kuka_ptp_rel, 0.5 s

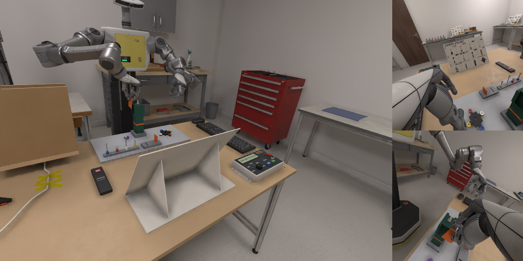R joints 58 55 -48 99 110 -78 -41, 592 -180 255, -17 -1 -99, -7 100 0, 0, tips 17 42 134, 26 56 135, 7 57 135, -11 46 60. L joints 35 37 -40 127 30 -82 75, 596 79 244, 0 -41 -91, -100 0 0, 22, tips 15 -24 122, 17 -78 123, 7 -47 80, -11 -44 71. Torso joints 720. Base. Camera 1585 -526 557, -70 58 -42, 60 80 10

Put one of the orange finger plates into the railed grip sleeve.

R: PTP_REL {A1 0.09, A2 0.12, A3 0.17, A4 4.41, A5 0.46, A6 0.80, A7 4.87}
L: GRIP(22.1)
